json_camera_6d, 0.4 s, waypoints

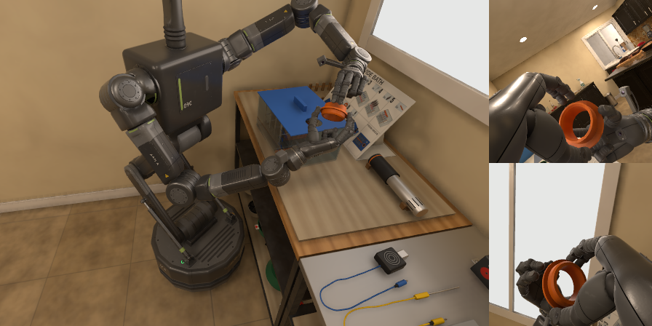R 243 -133 725, 32 -94 11, 92 28 -27, 67, tips 16 6 124, 24 88 125, 6 88 125, -10 43 56, -22 42 51. L 253 -159 726, -32 94 -9, 23 17 96, 72, tips 15 -3 124, 24 -90 125, 7 -90 125, -10 -40 66, -21 -39 60. Base. Camera 719, 4 -75 -66
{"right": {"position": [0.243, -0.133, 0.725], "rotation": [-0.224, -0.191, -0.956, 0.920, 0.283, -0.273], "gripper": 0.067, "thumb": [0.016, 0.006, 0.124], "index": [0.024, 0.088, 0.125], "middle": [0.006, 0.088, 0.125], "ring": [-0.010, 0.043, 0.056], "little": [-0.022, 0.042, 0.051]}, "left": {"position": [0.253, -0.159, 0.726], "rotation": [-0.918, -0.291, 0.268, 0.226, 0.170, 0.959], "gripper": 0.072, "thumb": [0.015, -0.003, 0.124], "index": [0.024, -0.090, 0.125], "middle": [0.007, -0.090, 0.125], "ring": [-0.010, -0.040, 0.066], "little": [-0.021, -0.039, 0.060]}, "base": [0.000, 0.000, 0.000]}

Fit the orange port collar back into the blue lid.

{"right": {"position": [0.243, -0.133, 0.725], "rotation": [-0.225, -0.191, -0.956, 0.920, 0.283, -0.273], "gripper": 0.053, "thumb": [0.016, 0.022, 0.123], "index": [0.023, 0.081, 0.125], "middle": [0.006, 0.080, 0.125], "ring": [-0.010, 0.044, 0.055], "little": [-0.021, 0.041, 0.051]}, "left": {"position": [0.250, -0.154, 0.725], "rotation": [-0.919, -0.291, 0.268, 0.226, 0.171, 0.959], "gripper": 0.065, "thumb": [0.015, -0.010, 0.124], "index": [0.024, -0.085, 0.125], "middle": [0.006, -0.085, 0.125], "ring": [-0.010, -0.040, 0.066], "little": [-0.021, -0.039, 0.059]}, "base": [0.000, 0.000, 0.000]}
